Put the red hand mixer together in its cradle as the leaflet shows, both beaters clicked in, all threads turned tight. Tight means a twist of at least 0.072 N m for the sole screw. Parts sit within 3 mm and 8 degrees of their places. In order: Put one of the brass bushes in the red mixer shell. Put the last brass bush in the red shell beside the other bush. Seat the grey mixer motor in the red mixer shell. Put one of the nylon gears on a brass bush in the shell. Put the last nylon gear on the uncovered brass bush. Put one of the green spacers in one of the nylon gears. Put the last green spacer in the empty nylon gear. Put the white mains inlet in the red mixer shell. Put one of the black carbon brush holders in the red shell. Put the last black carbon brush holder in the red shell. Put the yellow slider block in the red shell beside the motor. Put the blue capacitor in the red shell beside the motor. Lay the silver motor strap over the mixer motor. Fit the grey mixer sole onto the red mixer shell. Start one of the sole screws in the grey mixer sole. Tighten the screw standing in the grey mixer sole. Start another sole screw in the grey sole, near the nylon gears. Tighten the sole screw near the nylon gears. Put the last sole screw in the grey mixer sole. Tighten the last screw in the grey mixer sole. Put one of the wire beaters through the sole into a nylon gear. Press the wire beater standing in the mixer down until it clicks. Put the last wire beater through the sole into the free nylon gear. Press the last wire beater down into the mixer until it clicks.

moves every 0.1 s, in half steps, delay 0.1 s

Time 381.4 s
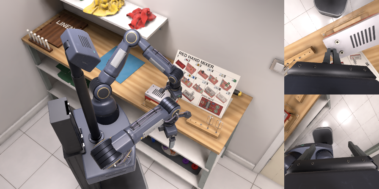C552 R522787413500600500530500405110e462731363 L539841505500600501465500594008e480751547

hold
hold
L498498500500500500510
L498498500500500500506
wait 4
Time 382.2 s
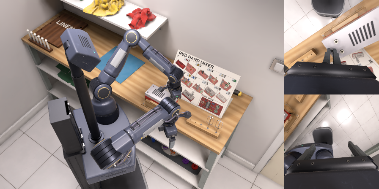C552 R522787413500600500530500405110e462731363 L539841505500600500469500595012e480752547

hold
hold
L498498502
L498484500500498500500
L502468498500494500500
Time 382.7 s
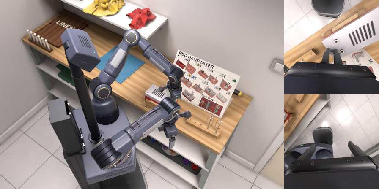C552 R522787413500600500530500405110e462731363 L539840505500600500468500595014e480751547

L517464487499480504500
L532470474496466507500
L548482463494450511500
L556492456491438513504
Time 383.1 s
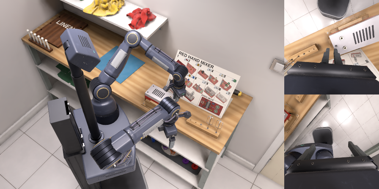C552 R522787413500600500530500405110e462731363 L546833500495600497446500584014e485752542

L556502456490432510500
L553506460488432510500
L551510461486430507500e539534479
L551512461487430505500
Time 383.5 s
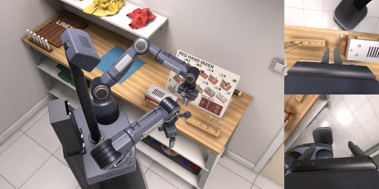C552 R522787413500600500530500405110e462731363 L558835491492598484411500546014e495759535

L548516463485430503500
L548518465483432503500
L550524465484432501500
L550528465484432497500
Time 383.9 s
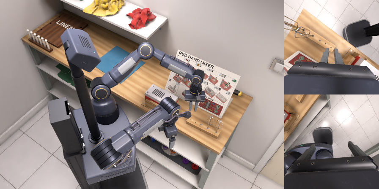C552 R522787413500600500530500405110e462731363 L569839483501596471400500496018e500763532

L551538468485430495500
L549544471485432495500
L539552477487440493500
L528556483491450492500
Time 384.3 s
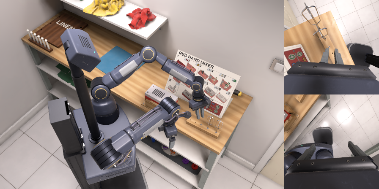C552 R522787413500600500530500405110e462731363 L579847477518592466412500453018e502765529

L516548493495468495500
L504534499496484497500
L498516502
L498504502
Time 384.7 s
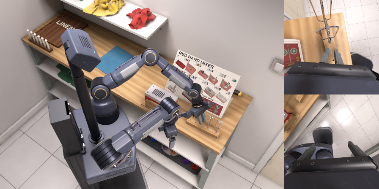C552 R522787413500600500530500405110e462731363 L582857475528590467424500435018e504768526

hold
hold
L496510499
L496520499500500498500
L498524502
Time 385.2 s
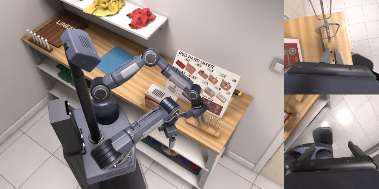C552 R522787413500600500530500405110e462731363 L582860475528590467424500435018e505769526

L498520502
hold
L498502500
hold
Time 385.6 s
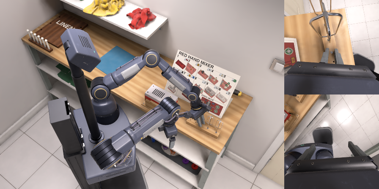C552 R522787413500600500530500405110e462731363 L582863475529590467424501435018e506770526

L498498500500500500482
hold
L498498502
hold
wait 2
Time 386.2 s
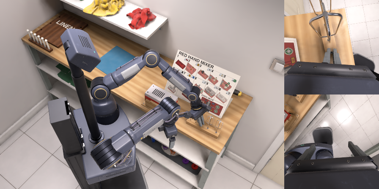C552 R522787413500600500530500405110e462731363 L582862475528590467424501435008e506770526

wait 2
L498482500
L496462501
L488442508
L476428518500498500500
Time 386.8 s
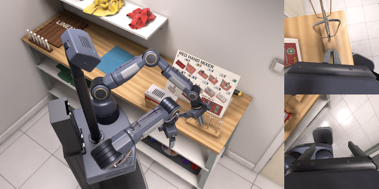C552 R522787413500600500530500405110e462731363 L582857475529590467424501435008e503766527

L456424536500496500500
L436430552500494500500
L424438562500492500500
L417448567500492502500
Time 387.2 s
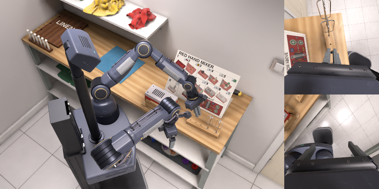C552 R522787413500600500530500405110e462731363 L572842484530590468426501432008e489751535

L415456568500492502500
L412462572500492502500
L412468572500492500500
L412472572500490500500
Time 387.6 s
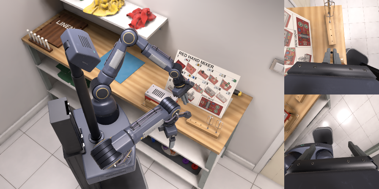C552 R522787413500600500530500405110e462731363 L553833499532590470431501428008e468740543

L410476573500490502500
L410482573500492502500
L410486573500492500500
L410492573500492500500
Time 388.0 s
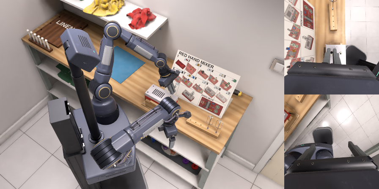C552 R522787413500600500530500405110e462731363 L536828513534590472435501424008e452734545

L410500573500492502500
L415510568500494502500
L429524557500494500500
L449534541
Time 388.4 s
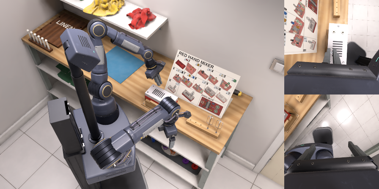C552 R522787414500600500530500405110e462731364 L515829531535590474440500420008e432729540

L471536523
L490532508
L498518502
L498504500500498500500
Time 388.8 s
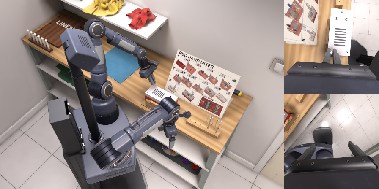C552 R522787414500600500530500405110e462731364 L511836535536590474441500419008e433730542

hold
hold
hold
L500500498
L500502498
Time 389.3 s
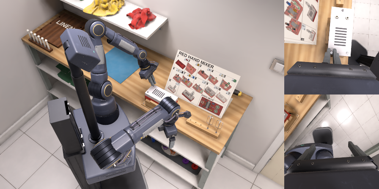C552 R522787414500600500530500405110e462731364 L510836535536590475442500419008e433730542

L500502498
L500502498
L498504500
L498506500
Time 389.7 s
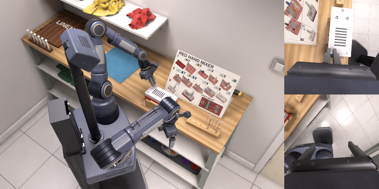C552 R522787414500600500530500405110e462731364 L511837535536590475442500419008e433731543

L498506500
L498506500
L498506500
L498506498
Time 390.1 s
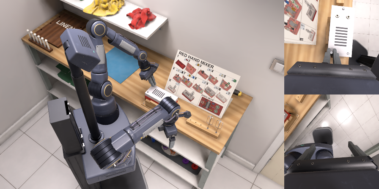C552 R522787414500600500530500405110e462731364 L511839535536590475442500419008e434731544

L498506498
L498506500
hold
L498498500
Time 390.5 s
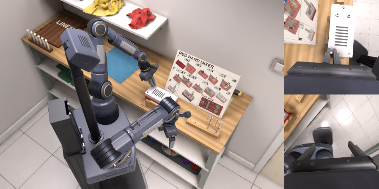C552 R522787413500600500530500405110e462731364 L511840535536590475442500419008e435732545

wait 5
L498498500500500500510
L500498500500500500506
hold
hold
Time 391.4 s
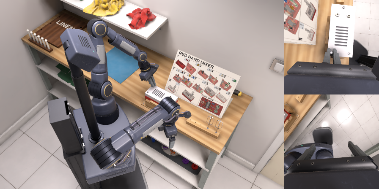C552 R522787414500600500530500405110e462731364 L511840535536590475442500419014e435732545

L498498500503496505500
L496498501511482518500
L496498501516466530500
L497498504518452534500
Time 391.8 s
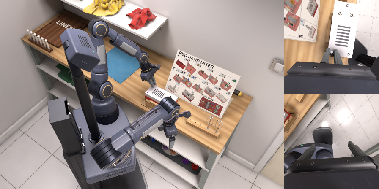C552 R522787414500600500530500405110e462731364 L511840535527595485453500412014e438730541

L495500503515442536500
L495500503509432535500
L496500501503426527500
L496502499500422518500
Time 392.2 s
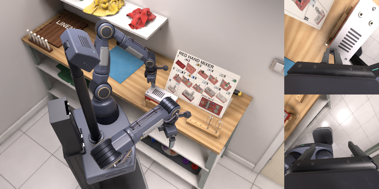C552 R522787413500600500530500405110e462731364 L510840536506600500500500400014e447730539

L496502497498420510500
L496502497497420504500
L496502499498418502500
L498500500500418500500
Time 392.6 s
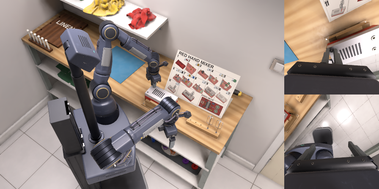C552 R522787414500600500530500405110e462731364 L510841536500600500557500418014e451730537

L498498500500418500500
L498498500500420500500
L498498500500420500500
L498498498500422498500
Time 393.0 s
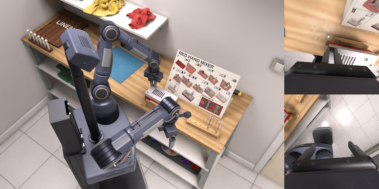C552 R522787413500600500530500405110e462731364 L510841536500600500594500466014e452729534

L498500500500426498500
L498500500498434500500
L498498500498446500486
L498498500500464500500
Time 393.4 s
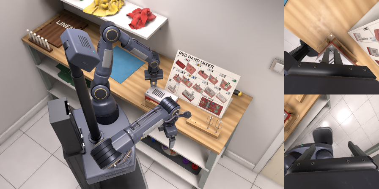C552 R522787413500600500530500405110e462731364 L510841536500600500599500515014e453728532

L496498499500484500500
hold
hold
hold
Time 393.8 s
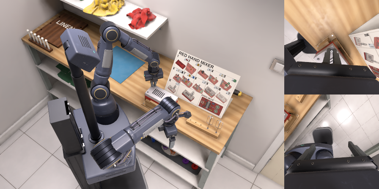C552 R522787413500600500530500405110e462731364 L510841535500600500598500522008e453728532

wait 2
L498500500502546500500
L498500500502592500500
L498500500500608500500
L498500500500608500500e491508523
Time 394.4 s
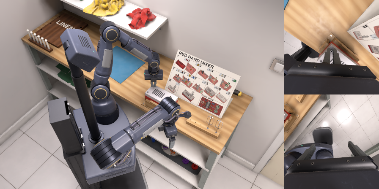C552 R522787413500600500530500405110e462731364 L510841535500600501599500489008e452729533

L498500500500610500500
L500500500500608500500
L500500500500610500500
L498500500500610500500
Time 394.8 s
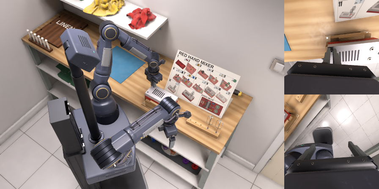C552 R522787413500600500530500405110e462731364 L510841535500600500551500414008e450731538

L498500500500610500500
L498498500500610500500
L498498500500608500500
L498498500500606500500
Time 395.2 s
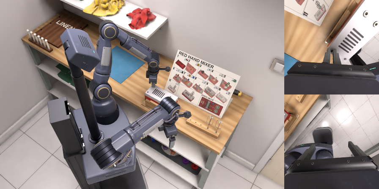C552 R522787414500600500530500405110e462731364 L510841536500600500470500405008e450732541

L498498498500608500500
L498498498502608500500
L498498498500610500500
L498498500500610500500
